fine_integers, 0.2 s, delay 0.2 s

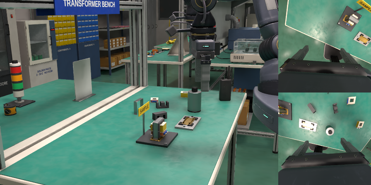R 408 -179 263, 0 0 -100, 0 -100 0, 110. L 438 266 237, 0 0 -100, 0 -100 0, 110. Base. Camera 571 1136 429, 5 -97 -24, -100 -4 -2
40777,-17907,26311,31392,3,-47,11000,43836,26572,23703,31391,1,-47,11000,0,0,0

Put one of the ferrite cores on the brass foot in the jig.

40643,-18120,26325,31416,1,-16,11000,43708,26365,23814,31415,0,-15,11000,183,399,4
